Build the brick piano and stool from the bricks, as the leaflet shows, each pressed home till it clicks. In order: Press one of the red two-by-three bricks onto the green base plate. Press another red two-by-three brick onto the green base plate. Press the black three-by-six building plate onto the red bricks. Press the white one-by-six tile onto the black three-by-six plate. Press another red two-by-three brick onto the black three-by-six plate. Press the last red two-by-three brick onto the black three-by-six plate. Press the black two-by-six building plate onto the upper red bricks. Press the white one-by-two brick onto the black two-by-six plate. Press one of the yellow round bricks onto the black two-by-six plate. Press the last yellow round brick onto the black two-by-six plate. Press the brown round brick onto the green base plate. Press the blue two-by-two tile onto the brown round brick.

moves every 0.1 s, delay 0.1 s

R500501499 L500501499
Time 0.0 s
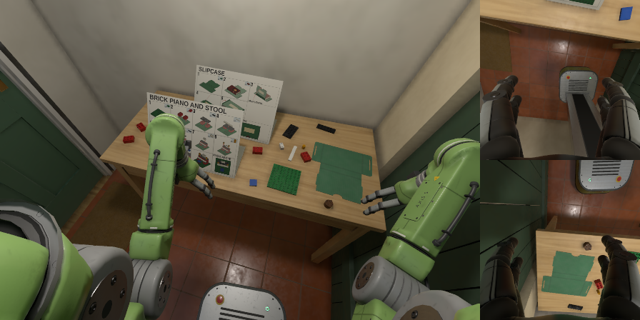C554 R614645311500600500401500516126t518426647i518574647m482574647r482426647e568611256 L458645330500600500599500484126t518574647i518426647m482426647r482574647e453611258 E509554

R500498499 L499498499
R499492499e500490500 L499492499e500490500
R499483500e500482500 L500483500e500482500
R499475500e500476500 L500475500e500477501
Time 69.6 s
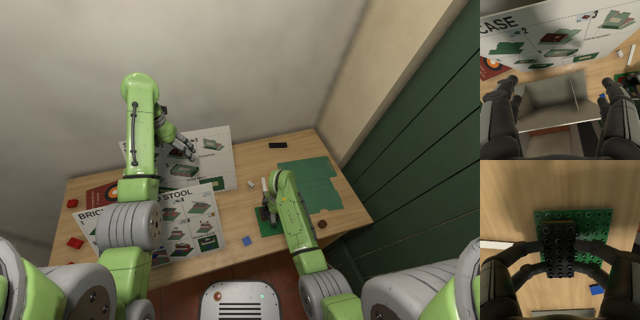C555 R533705328500600501519501402041t518470631i518527631m482527630r482471630e547636252 L441638352500600500600500499126t518574647i518426647m482426647r482574647e447600280 E500555

R500506499
R500504499m500496499
R500502499
R500501499
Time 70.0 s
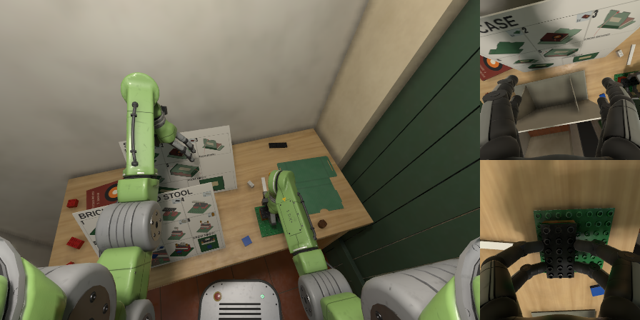C555 R533706329500600501519501402041t518470631i518527630m482528630r482471630e547636253 L441638353500600500600500499126t518574647i518426647m482426647r482574647e447600280 E500555

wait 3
Rt500501500i500498500m500498500r500502500
Rt500501500i500501500m500501500r500501500
R500501499t500499500r500499500
Rt500498500i500502500m500502500r500498500
Rt500497500i500503500m500503500r500497500
Rt500496501i500504500m500504501r500496502
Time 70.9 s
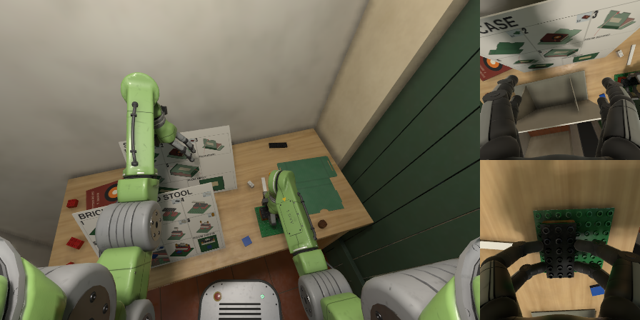C555 R533706328500600501519501402043t518469631i518528631m482529630r482470630e547636253 L441638352500600500600500499126t518574647i518426647m482426647r482574647e447600280 E500555

Rt500494506i500508507m500507507r500493507
Rt500496506m500507507
Rt500498504
hold
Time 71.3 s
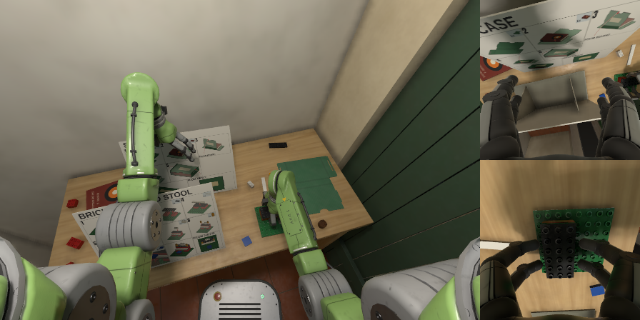C555 R533706328500600501519501402057t518463637i518537637m482537637r482463637e547636253 L441638352500600500600500499126t518574647i518426647m482426647r482574647e447600280 E500555

hold
hold
R500500499
R500499499t500499501
R500498499
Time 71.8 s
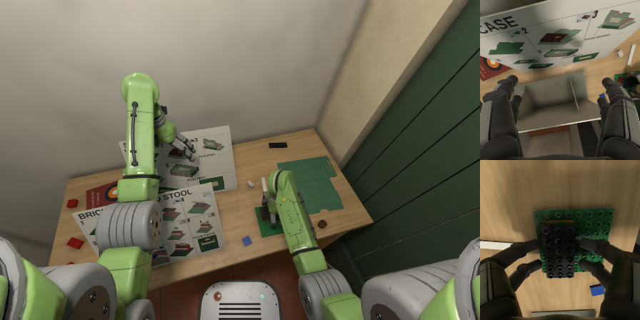C555 R533706328500600501519501402057t518464637i518537638m482537637r482463637e547636253 L441638352500600500600500499126t518574647i518426647m482426647r482574647e447600280 E500555

R500498499
R500498499
R500497500
R500494500
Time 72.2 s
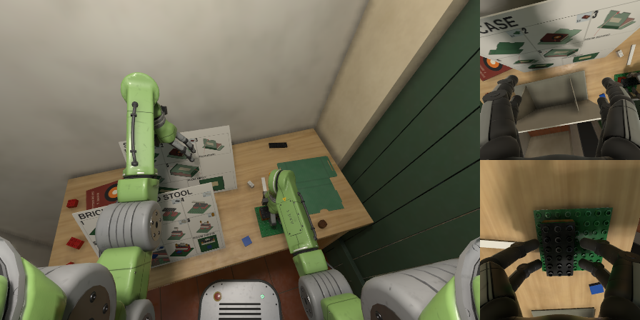C555 R533704328500600501519501402058t518463638i518537638m482537637r482463637e547636252 L441638352500600500600500499126t518574647i518426647m482426647r482574647e447600280 E500555

R500488499
R500487499
R500490499
R500495499
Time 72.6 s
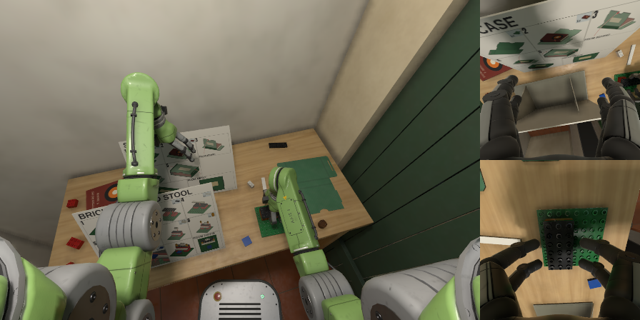C555 R533700328500600501519501402058t518463638i518537638m482537637r482463637e547635252 L441638352500600500600500499126t518574647i518426647m482426647r482574647e447600280 E500555

hold
hold
hold
R500502500t500504495i500495493m500494493r500506493
R500503500t500511493i500489493m500489493r500511493
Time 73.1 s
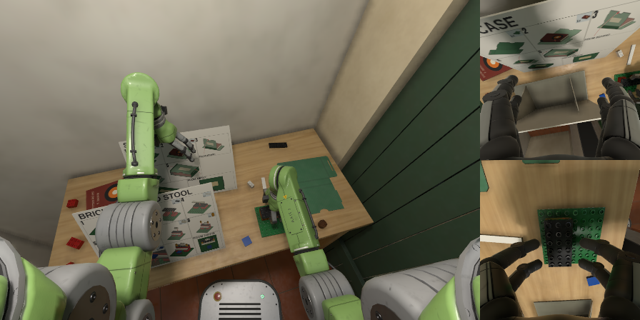C555 R533699328500600501519501402058t518463638i518537637m482537637r482463637e547635252 L441638352500600500600500499126t518574647i518426647m482426647r482574647e447600280 E500555

R501505500t500511494i500489494m500488494r500512494
R501505499t500508497i500490498m500490498r500510498
R500505499i500494500m500495500r500505500
R500504500t500502500i500495500m500495500r500505500
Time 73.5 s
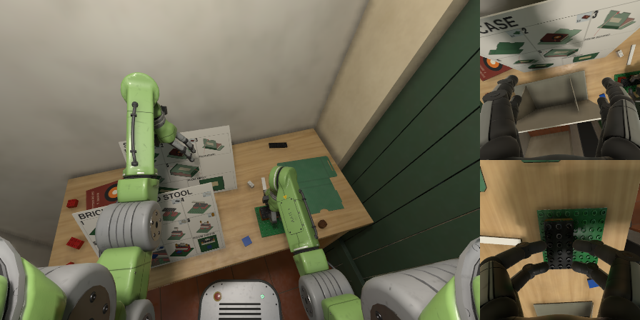C555 R533700328500600501519500402034t518475631i518524631m482524631r482476631e547635252 L441638352500600500600500499126t518574647i518426647m482426647r482574647e447600280 E500555

R500504500t500502500i500497500
R500504500t500504500i500499500m500499500r500501500
R500505499t500506498i500495498m500496498r500504498
R500505499t500501500i500499500m500499500r500501500
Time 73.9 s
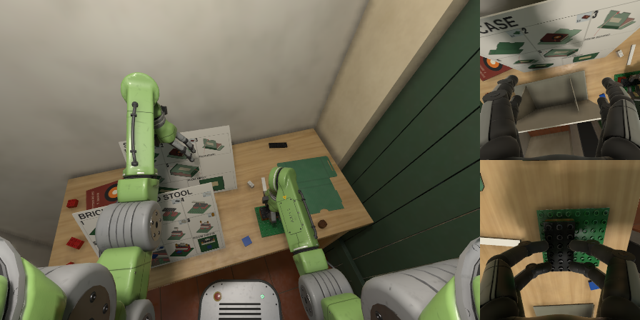C555 R533702329500600501519501402027t518478631i518521631m482521631r482479631e547636253 L441638352500600500600500499126t518574647i518426647m482426647r482574647e447600280 E500555

R500505499t500501499i500496499m500496499r500504499
R500506500t500504498i500492497m500491497r500508497
R500509500t500501501i500501501m500501501r500499501
R500512499t500500501i500503501
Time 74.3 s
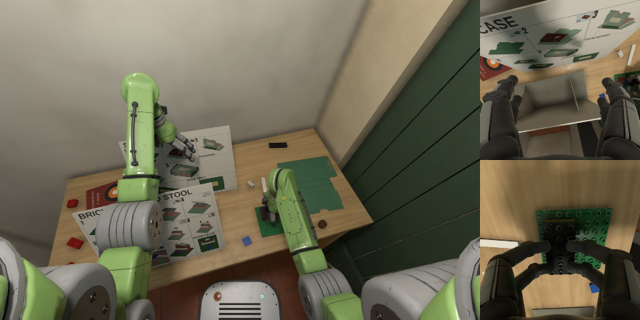C555 R533704329500600501519501402018t518482629i518515629m482515629r482485629e547636253 L441638352500600500600500499126t518574647i518426647m482426647r482574647e447600280 E500555

R501513499
R501518497499500500500t500497502i500505502m500505502r500495502
R501521496t500496503i500505503m500505503r500494503
R501523496i500506504m500506505r500493504
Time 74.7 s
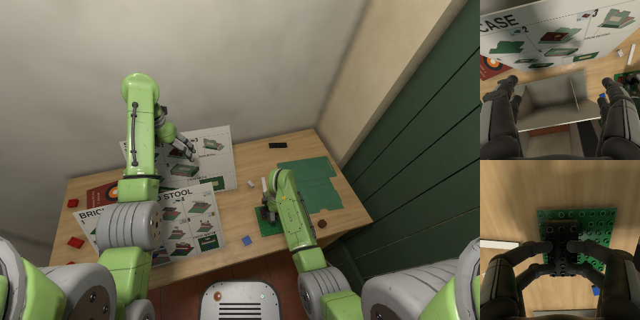C555 R533706331500600501519501402018t518483628i518517628m482517627r482484628e547637255 L441637353500600500600500499126t518574647i518426647m482426647r482574647e447600281 E500555

R501523496t500495505r500493505
Rt500494505i500506506m500506506r500492505
R502516495t500493506i500507507m500507507r500491506
R502508495t500492506m500507508r500490506
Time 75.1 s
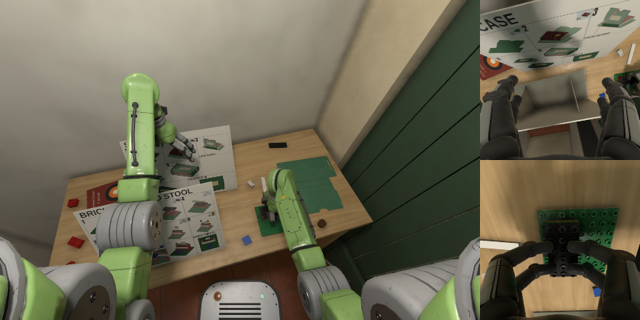C555 R533706331500600502519502402018t518483628i518518627m482518627r482484627e547637256 L441637353500600500600500499126t518574647i518426647m482426647r482574647e447600282 E500555

R501502495t500491507i500508508m500508509r500490507
R501497495i500508507m500509507r500491506
R501498496i500507505r500496503
Rt500502498r500504498
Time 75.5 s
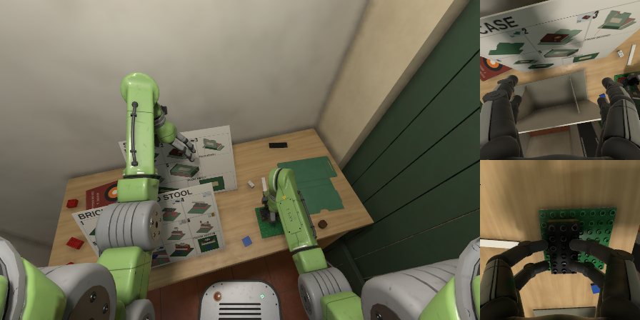C555 R533704329500600500519500402032t518475634i518523634m482522634r482474634e547636253 L441638352500600499600500499126t518574647i518426647m482426647r482574647e447600280 E500555

Rt500505497i500502501m500503501r500506497
Rt500505497i500501500m500501500r500505497
Rt500503498i500500499m500500499
R500502498t500498499i500502498m500502498r500498499
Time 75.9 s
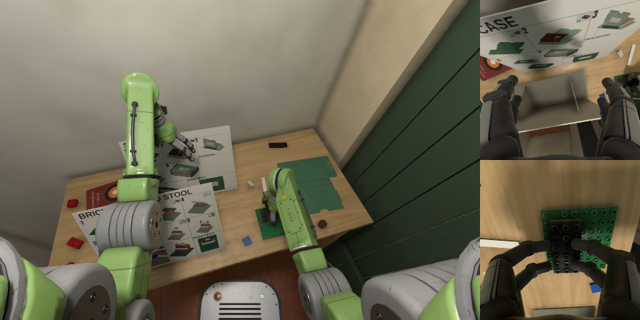C555 R533704329500600500519500402029t518479632i518525635m482525635r482479632e547636253 L441637352500600500600500499126t518574647i518426647m482426647r482574647e447600280 E500555

R500497498t500493499i500507497m500507497r500493499
R500489498m500506497
R500478499t500495500i500503498m500502498
R500471500i500499499
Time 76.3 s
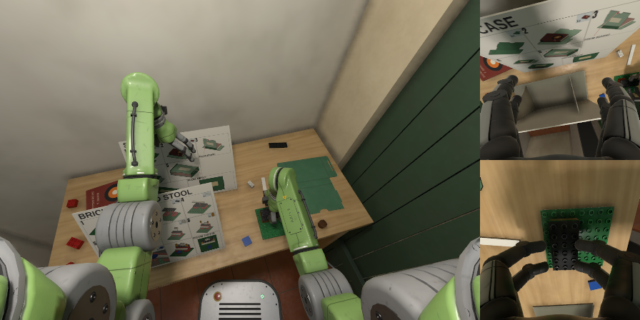C555 R533701328500600500519500402041t518473631i518530632m482530631r482474631e547636253 L441637352500600500600500499126t518574647i518426647m482426647r482574647e447600280 E500555

R500479500
hold
hold
hold
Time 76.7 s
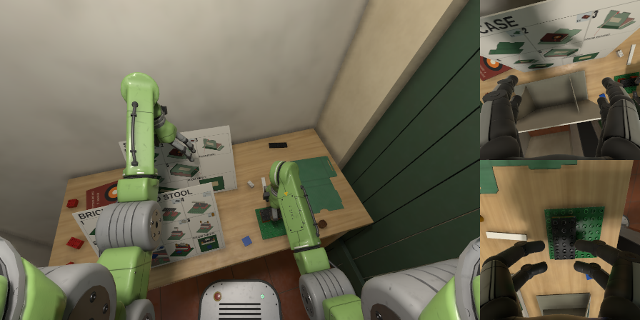C555 R533694329500600500519500402041t518472631i518528631m482529631r482472630e547634253 L441637352500600500600500499126t518574647i518426647m482426647r482574647e447600280 E500555

hold
R499497507t500503500i500497500m500497500r500503500
R498495515500502500500t500506500i500495500m500495500r500505500
R498495518500508500500i500495500m500495500
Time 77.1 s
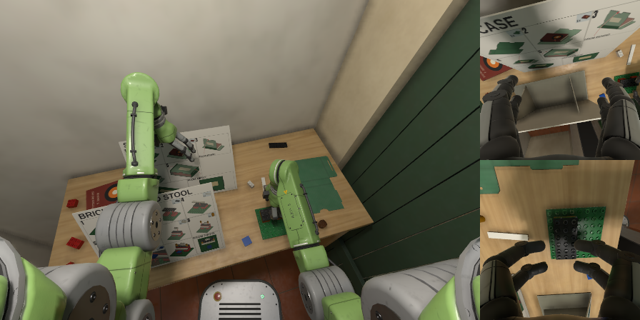C555 R533693331500600500518500402038t518473631i518527631m482527631r482473630e547634254 L441637352500600500600500499126t518574647i518426647m482426647r482574647e447600280 E500555

R498499514500515500500i500495500m500495500r500505500
R498500512500519500500i500496500m500495500r500504500
R498501510500519500500t500501500i500497500
R498500510500519500500t500502500
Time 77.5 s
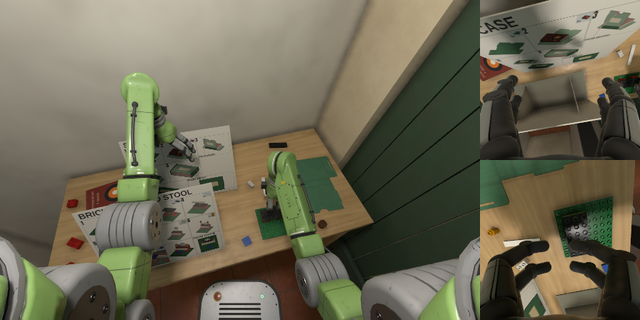C555 R532692337500600500497500400028t518478631i518522631m482521631r482479630e546633261 L441638352500600500600500499126t518574647i518426647m482426647r482574647e447600280 E500555

R498500510501519500500t500501499i500494498m500495498r500505499
R499500511501520500500t500501500i500499500m500500499r500500501
R499500511500520500500t500501500m500501500r500499500
R498500511500519501500m500502501
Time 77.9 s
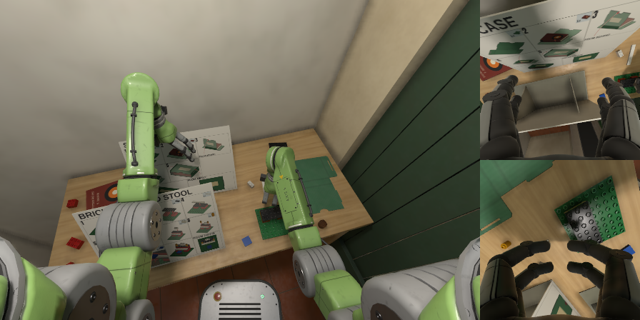C555 R531692342500600500469500405023t518479630i518518630m482518630r482482630e545633265 L441638352500600500600500499126t518574647i518426647m482426647r482574647e447600280 E500555

R498501510500519500500r500499500
R499501510500519500500i500501500
R499500511501519500500
R498501511501519500500
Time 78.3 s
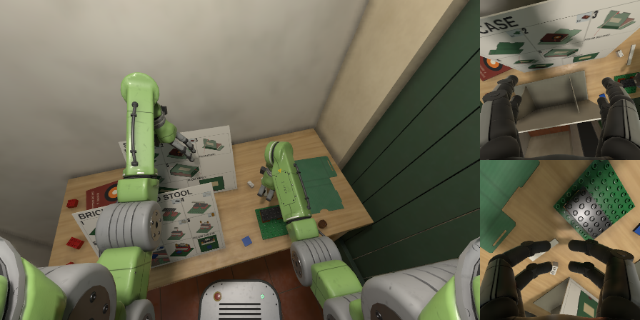C555 R531692346500600500445500417024t518480631i518520631m482520631r482480631e544633270 L441638352500600500600500499126t518574647i518426647m482426647r482574647e447600280 E500555

R498501510500519500500
R498501510500520500500
R499500510500520500500
R499501511501519500500
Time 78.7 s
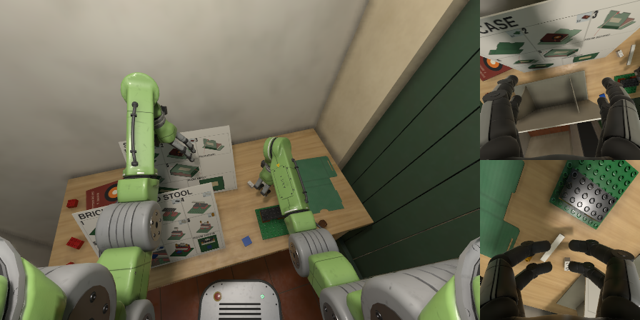C555 R530692351500600500424500436024t518480631i518520631m482520631r482480631e543632275 L441638352500600500600500499126t518574647i518426647m482426647r482574647e447600280 E500555

R499501511501519500500
R498501510500519500500
R498501510500519500500
R498501511501519500500
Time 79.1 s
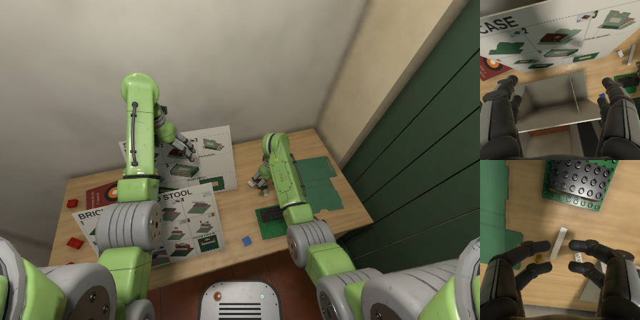C555 R529692356500600500409500459024t518480631i518520631m482520631r482480631e543631279 L441638352500600500600500499126t518574647i518426647m482426647r482574647e447600280 E500555

R498502510500519500500
R499502510500519500500
R499503510501518500500
R499508509501512500500
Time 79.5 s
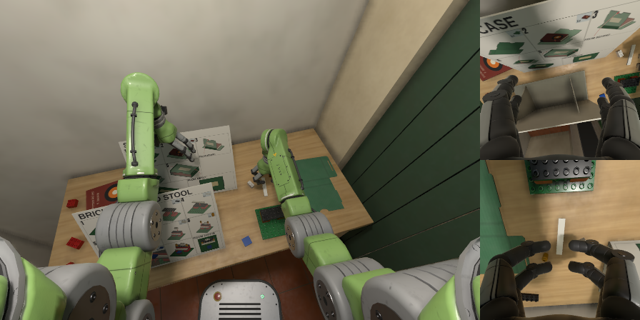C555 R529693360501600500401500485024t518480631i518520631m482520631r482480631e542629284 L441638352500600500600500499126t518574647i518426647m482426647r482574647e447600280 E500555

R498510508
R499508504
hold
R500501499
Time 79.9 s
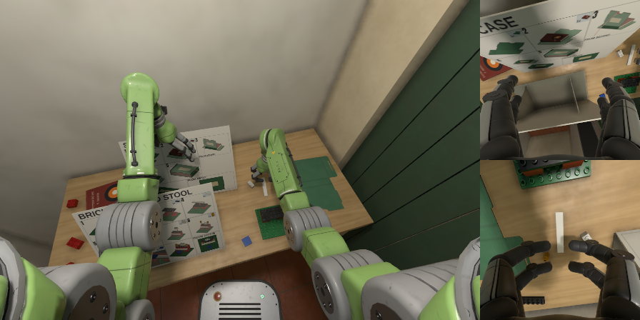C555 R528696363501600500400501492024t518480631i518520631m482520631r482480631e541628287 L441638352500600500600500499126t518574647i518426647m482426647r482574647e447600280 E500555

hold
R500503498
R501512497
R501523495500500501500
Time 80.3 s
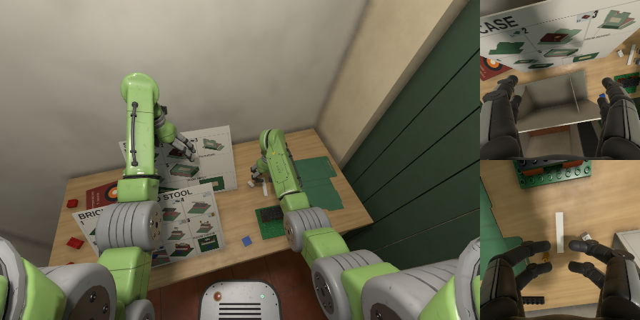C555 R528697363500600500400500492024t518480631i518520631m482520631r482480631e541628287 L441638352500600500600500499126t518574647i518426647m482426647r482574647e447600280 E500555

R501529493
R501529493
R500524495
R500518498
